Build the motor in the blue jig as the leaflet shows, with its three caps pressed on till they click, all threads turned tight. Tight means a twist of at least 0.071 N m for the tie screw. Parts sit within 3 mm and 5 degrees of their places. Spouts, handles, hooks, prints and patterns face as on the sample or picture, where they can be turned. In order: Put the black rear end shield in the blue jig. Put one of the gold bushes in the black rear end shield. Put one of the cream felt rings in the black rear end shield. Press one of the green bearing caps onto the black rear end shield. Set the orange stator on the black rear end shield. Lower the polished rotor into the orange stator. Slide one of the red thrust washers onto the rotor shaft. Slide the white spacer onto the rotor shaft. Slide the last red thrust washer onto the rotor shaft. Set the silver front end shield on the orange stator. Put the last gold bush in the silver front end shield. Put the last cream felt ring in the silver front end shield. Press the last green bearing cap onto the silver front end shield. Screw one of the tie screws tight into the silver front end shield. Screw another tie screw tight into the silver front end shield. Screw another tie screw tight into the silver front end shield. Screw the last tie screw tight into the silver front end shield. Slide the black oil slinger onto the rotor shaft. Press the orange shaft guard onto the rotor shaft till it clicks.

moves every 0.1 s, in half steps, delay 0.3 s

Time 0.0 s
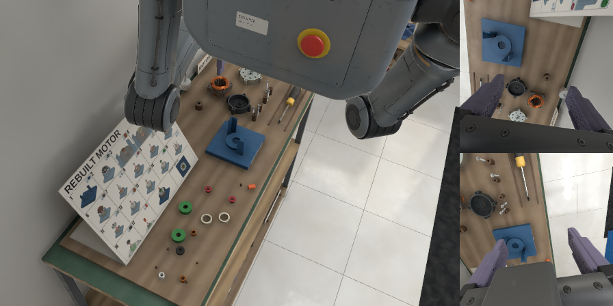C551 R561713492500600500591500458094e585660405 L493704488500600500409500542094e471657401

hold
B500499502
B501498507
B502496513
B503494520
B503491527
B504489534
B505487540
B506486546
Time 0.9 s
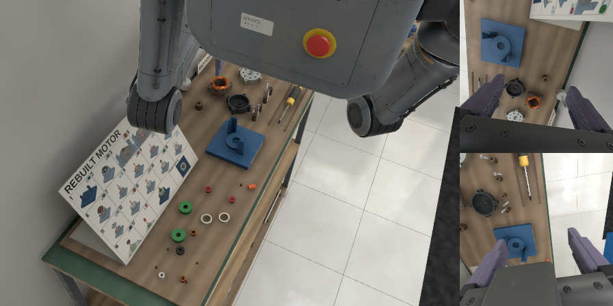C551 R559713493500600500592500461094e587660407 L492703487500600500408500539094e473657398

B507484552
B508483557
B509481561
B509479566
B509478570
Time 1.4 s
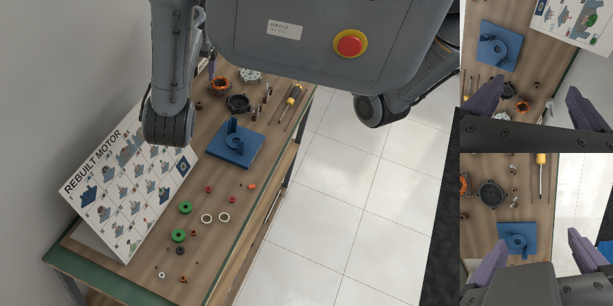C551 R551713496500600500597500477094e593660415 L486703479500600500403500523094e481657389

B510478574
B511477576
B512476579
B512475581
B511475582
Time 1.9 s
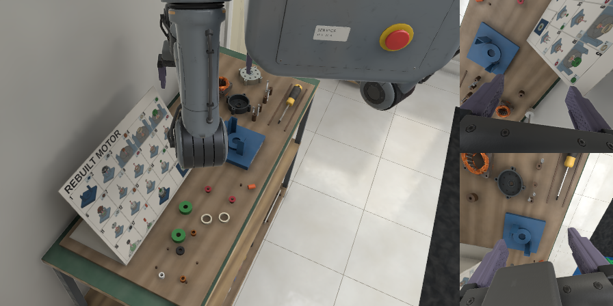C551 R538714498500600500600500502094e599660431 L479704465500600500400500498094e498657376

B511474583
B512474583
B512474583
B512475582
B512476581
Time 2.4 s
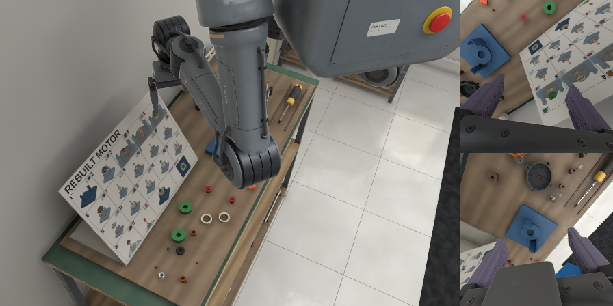C551 R522714496500600500594500533094e600660451 L476703446500600500406500467094e521657368

B511476579
B511476576
B510477573
B510479570
B509480566
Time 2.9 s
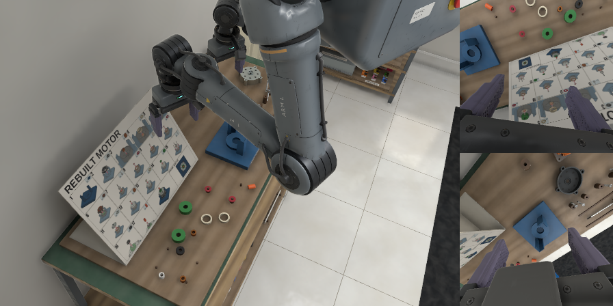C551 R507713490500600500580500560094e596660471 L479703428500600500420500440094e546657368

B508481561
B508483556
B507484551
B506486546
B505488540
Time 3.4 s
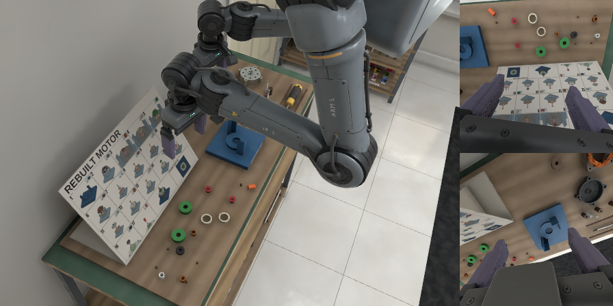C551 R497713481500600500561500579094e587660485 L486703414500600500439500421094e566657373

B504490533
B503491527
B503493520
B502496513
B501498507
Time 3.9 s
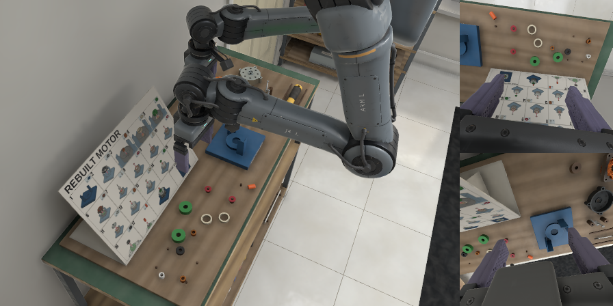C551 R492713474500600500547500588094e580660493 L492703406500600500453500412094e578657379

hold
hold
hold
hold
R500502500 L500502500
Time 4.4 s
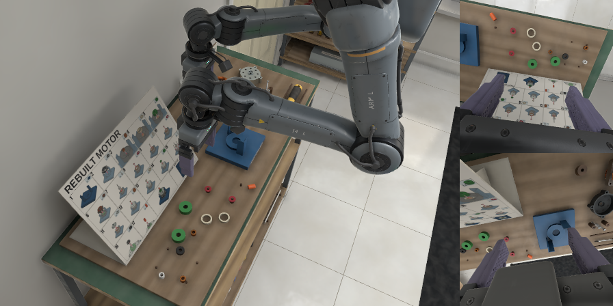C551 R491713472500600500543500590094e578660495 L494704404500600500457500410094e581657381

R500510500e500510500 L500510500e500510500
R500524500e500526500 L500524500e500526500
R500540500e500538500 L500538500e500538500
R500550500e500542500 L500550500e502540500
R500550500e500542500 L500552500e502540500
R500542500e500542500 L500544500e500540500
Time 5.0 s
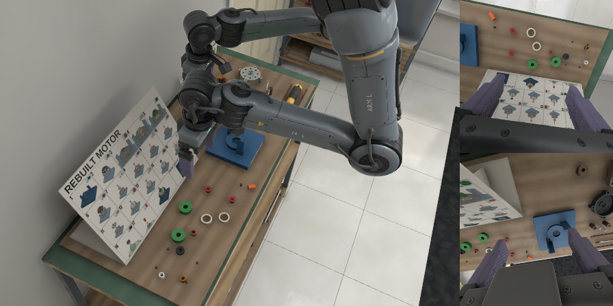C551 R490715472500600500543500590094e578663495 L494705404500600500457500410094e581659381

R500538500e500540500 L500538500e500540500
R500538500e500540500 L500536500e500540500
R500540500e500540500 L500538500e500540500
R500536500e500540500 L500538500e500540500
R500526500e500540500 L500528500e498540500
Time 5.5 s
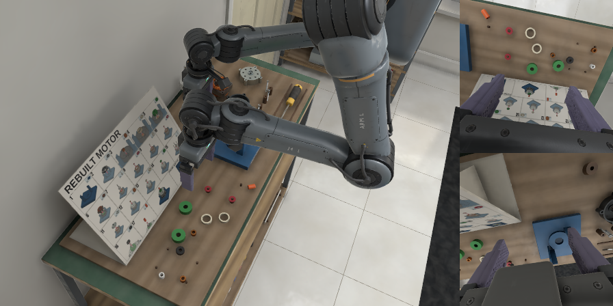C551 R491729472500600500543500590094e578674495 L494719404500600500457500410094e581671381

R500512500e500524500 Le498524500
hold
hold
hold
hold
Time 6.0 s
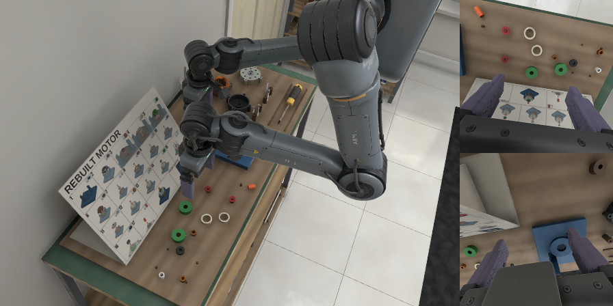C551 R491737472500600500543500590094e578684495 L494727404500600500457500410094e581680381

R511508515500508500497 L494522501500512500460
R523516534500516500500 L485544501500528500460
R537526553500526500500 L477566501500542500460
R545532565500532500500 L469580501500552500500
R549536573500536500500 L469586499500556500460
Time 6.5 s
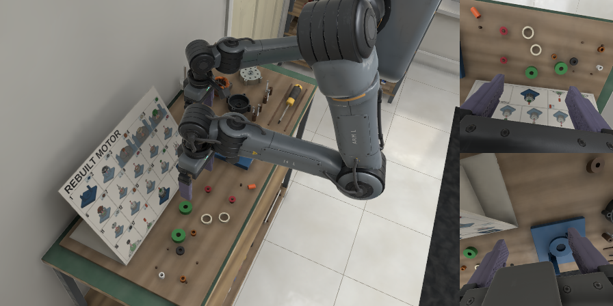C551 R492738474500600500547500588094e579684496 L493730404500600500451500413094e581680381

R551536573500536500500 L474582498500558502460
R551536573500536500500 L483564492500560502472
R551536573500536500500 L493544486500558500500
R551536573500536500500 L502528484502558500500
R551536573500536500500 L508518481502558500500
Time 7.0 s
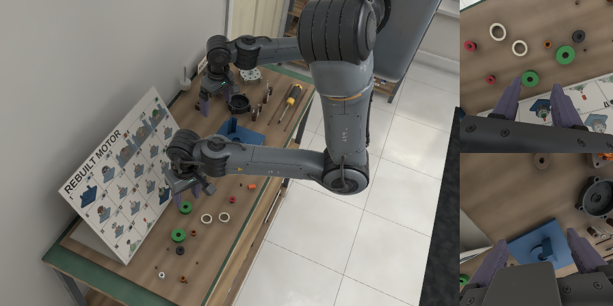C551 R505747492500600500572500570091e593687501 L485751404500600500415500448038e574683386

R550534571502536500500 L513514480500558500500
R546532568502534500500 L511512480500558500500
R537526553500526500500 L509512479500558500500
R527518537500518500500 L509512479500558500500
R513510517500510500500 L509512477500558502500
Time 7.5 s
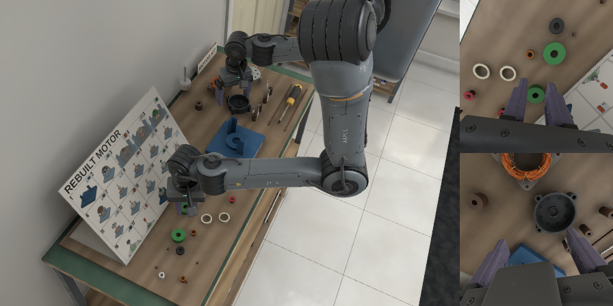C551 R519756512500600500591500541091e607687500 L487758399500600500400500502028e572684385

L511512480500558500500
L511514480500558500500
L508514481500556500500
L510510484500546500500
R500500500 L506506491500532500500
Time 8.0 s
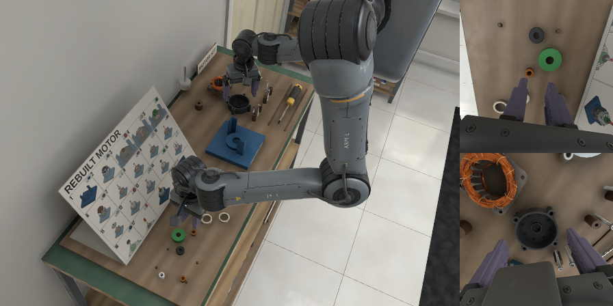C551 R524760519499600499595501530091e610687498 L489761394500600500416500555028e571683378

R500500502 L503504497500516500500
L500502498
hold
hold
R500518500500500498500
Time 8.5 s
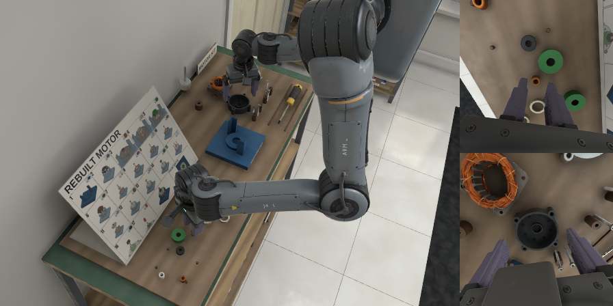C551 R524760519500600500595501530091e610687498 L491763391500600500438500578028e569682369

R500538500
R500544500
R502540500
R500532500
R500522500
R500512500
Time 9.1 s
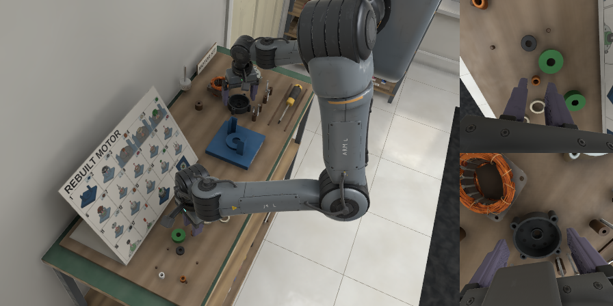C551 R524766519501600500595500530091e608687498 L491763391500600500437500578028e569682369

hold
hold
R498500500502500500474
R500500500
hold
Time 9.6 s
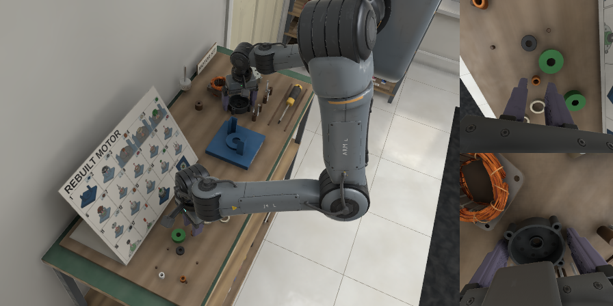C551 R524772519500600500595500530091e606687497 L491763391500600500437500578028e569682369

hold
hold
hold
hold
hold
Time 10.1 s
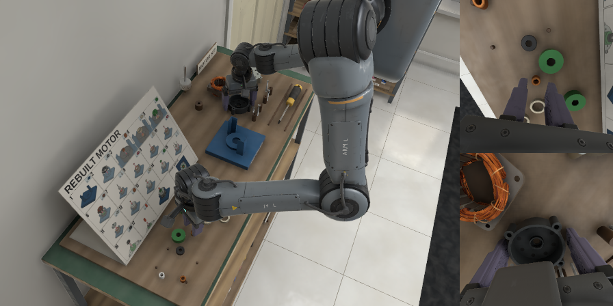C551 R524772519500600501595500530083e606687498 L491763391500600500437500578028e569682369

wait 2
R500478500
R500454500
R499438496500502500500
R498432489498506500500
R499440475498512500500
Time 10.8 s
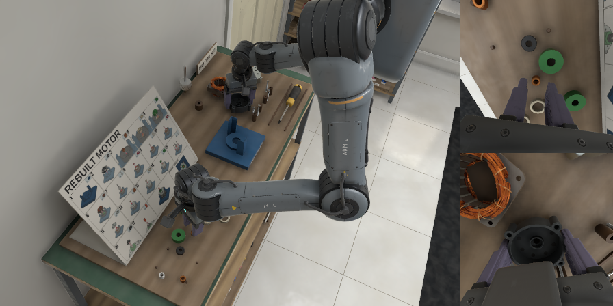C551 R524768519500600501595500530076e607687498 L491763391500600500437500578028e569682369

R499452459500518500500
R497462440500526498500
R496466427500534498500
R494472419500536500500
R496480417500536500500
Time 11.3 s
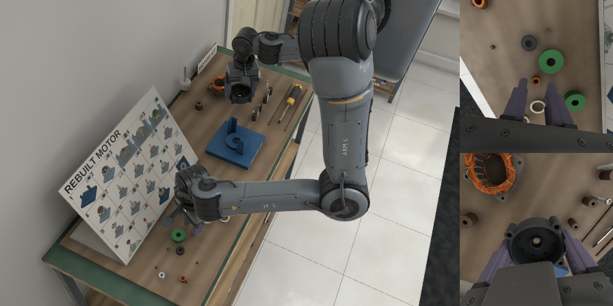C551 R523753512500600500598500519076e612687500 L491763391500600500437500578028e569682369

R496488417500538500500
R494492417500538500500
R494494417500538500500
R495494421498536500500
R498496436498528500500
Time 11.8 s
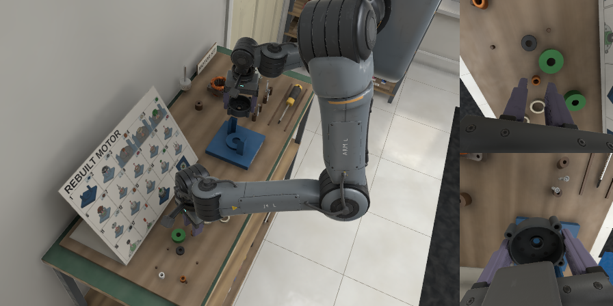C551 R522747490500600501599500484076e609687506 L491763391500600500437500578028e569682369

R498496454500520500500
R497496477500512500500
R499500494
R500500500
hold
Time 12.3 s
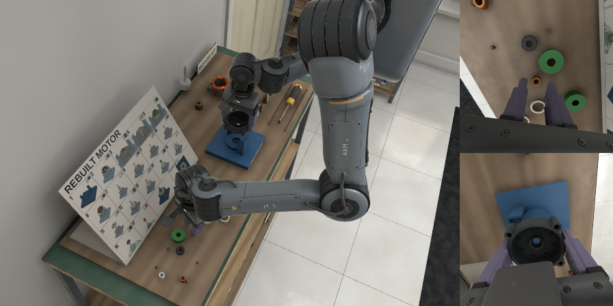C551 R521746473501600501591500458076e601687506 L491763391500600500437500578028e569682369

R500500500 L500502500
R500512500 L502518500e497500495
R500524502500498500500 L504534501e491498484
R502522502 L502534500e486496480
R500514500500500502500 L500524498500500500481e487496485
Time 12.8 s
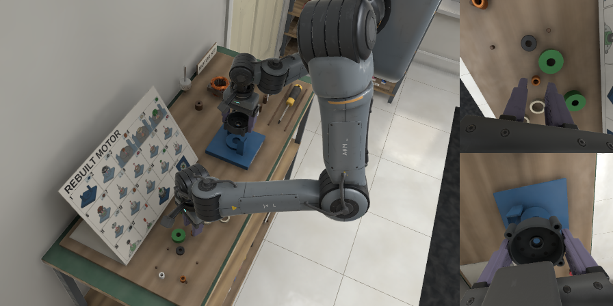C551 R521746472501600500591499458076e600687505 L491764391500600500437500578028e569682369

R500510500 L500514500
R500512500
R500522500
R500532500
R500538500
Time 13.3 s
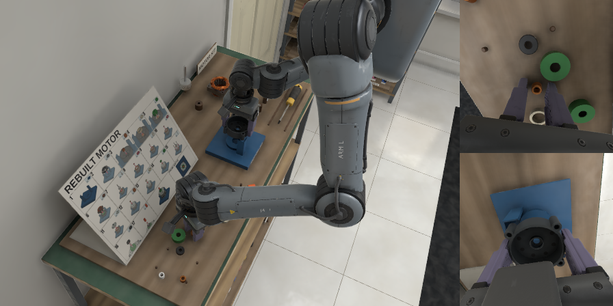C551 R521751473500600500591500458076e602687501 L491771391500600500437500578028e567681365

R500540500e505498479
R500534500e503498484
R500526502e501500486 L500500502500500500494
R500520500e499500487 L500500500500500500504
R500514498
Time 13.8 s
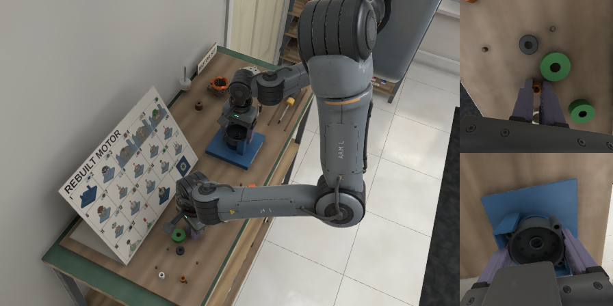C551 R521760472501600500591500458076e603687495 L492771391500600500437500578014e567681365

R500508500
hold
hold
hold
hold
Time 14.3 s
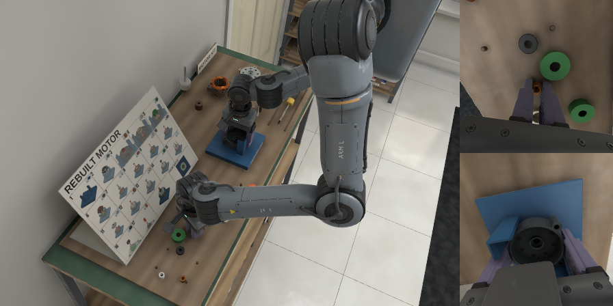C551 R521764473501600500591500458076e603687493 L492771391500600500437500578014e567681365

hold
R502502500
R502500500500500500511 L500496500
L500480502
R500496500 L503466507
R500478500 L508462520
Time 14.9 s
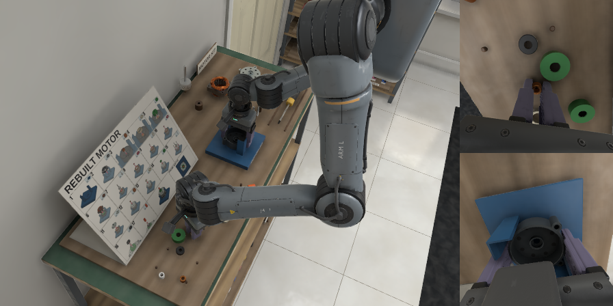C551 R521764473500600500591500458076e603687493 L491771391500600500437500578014e567681365

R498458502 L514466538
R499442504 L521472562
R499436506 L529478582
R495450521 L533478591500498500500
R491470539 L534478594
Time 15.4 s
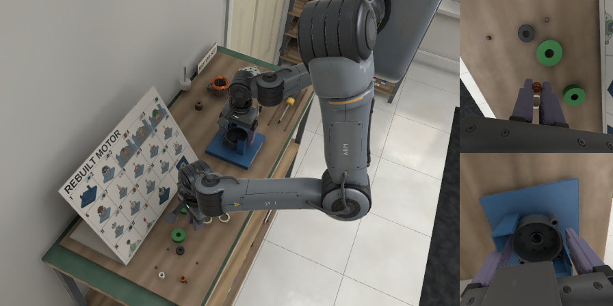C551 R521760473500600500591500458087e603687496 L493763395500600500437500578014e571681370

R486486564500504500500 L536478596502498500500
R481498586 L534476596502498500500
R478504600500504500500 L534476596500498498500
R477506603500506500500 L533478598500498498500
R474508605500506500500 L535478598
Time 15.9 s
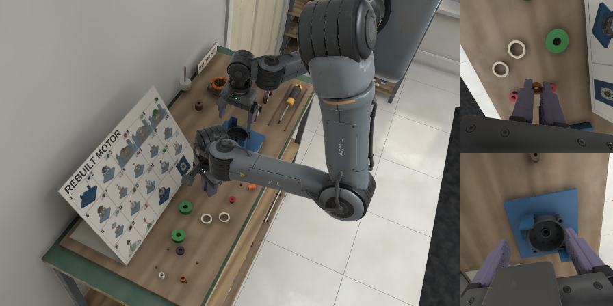C551 R519748481500600500590500457087e603687504 L502757420500600500436500577014e571681369

R475512603500506500500 L534478594500498500500
R475514603 L534478596
R477516603502504500500 L535478598502498500500
R478516600502506500500 L534482594
R479514592 L532484585500498498500
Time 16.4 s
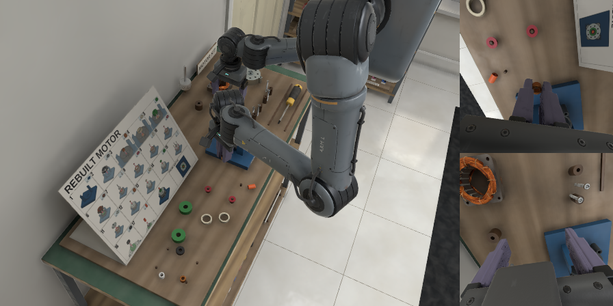C551 R513750509500600499588499452087e600687501 L512750446500600500435500576014e561684373

R484510572500504500500 L524488567
R489506549 L518498547
R493504521 L508522520
L503542507
R500500500 L500550500
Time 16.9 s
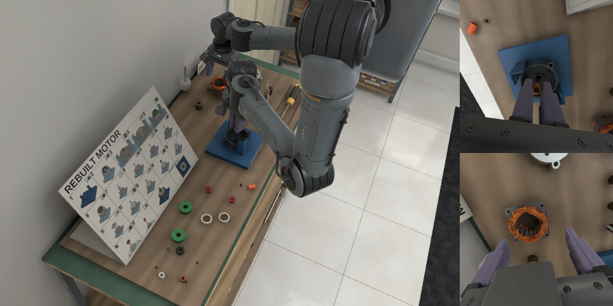C551 R507754535500600499586499449087e589686503 L520745470500600500434500575014e553687387

L500544500
L500524498
L500506498
hold
hold
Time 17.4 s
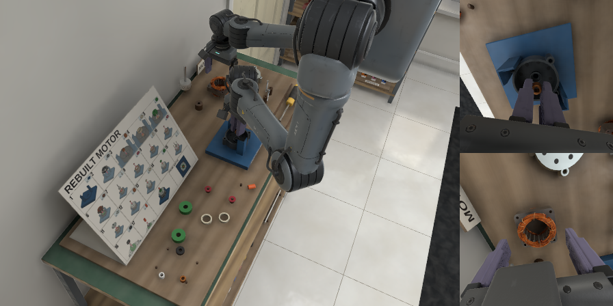C551 R506755538500600500586500449087e587686504 L521755473501600500434500575014e548687389

L498516500
L498530498
L498528498
L500518500
L500514500
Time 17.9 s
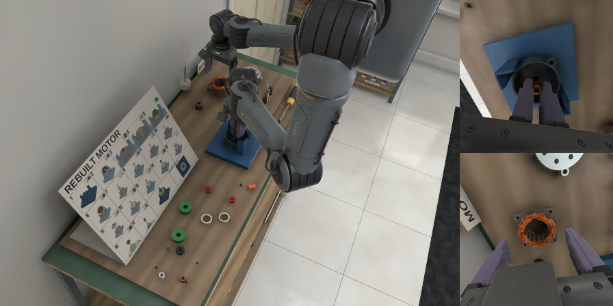C551 R506755538500600500586500449087e587686504 L521758473501600500434500575014e547687388

L500512500500500502500
hold
hold
hold
L500502500
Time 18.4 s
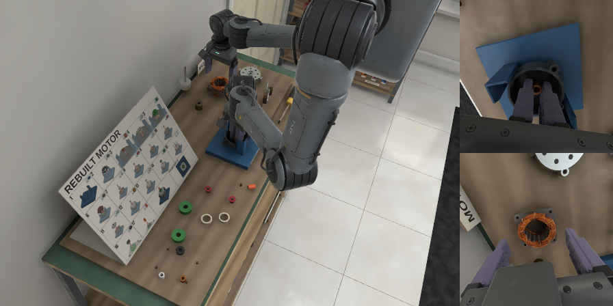C551 R506755537500600500586500449087e587686504 L521763472500600500433500575014e545687388

L500500500500500500510
L500500500500500500506
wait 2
L500496500
L500482500
L500464500
